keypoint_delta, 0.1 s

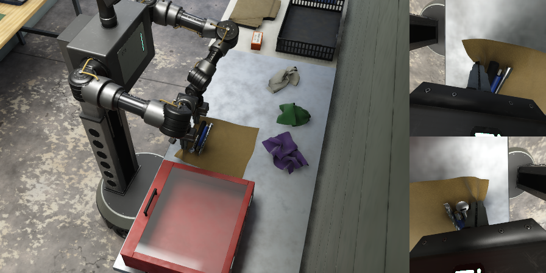R -131 1513 1199, -3 100 1, -95 -3 30, 2. L -78 1514 1354, -3 100 1, 95 3 -31, 2. Base. Camera 1545, -2 77 64, 100 3 0

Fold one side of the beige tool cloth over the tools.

R511493496486499505494498503 L510492497487500505496499502 B500500500
